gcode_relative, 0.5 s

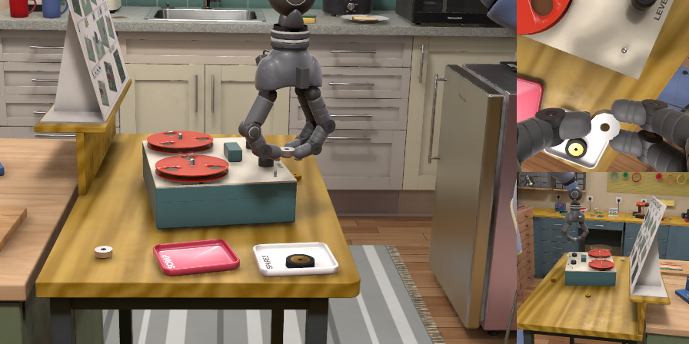R 557 125 134, 1 0 -100, -77 -64 0, 15, tips 0 -21 158, 15 16 159, -15 17 159. Base. Camera 354 1443 512, 18 -94 -29, -98 -19 2

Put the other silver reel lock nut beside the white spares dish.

G91 G1 X-5.8 Y4.4 Z-96.7 A-0.1 B0.2 C-13.9 S0.5
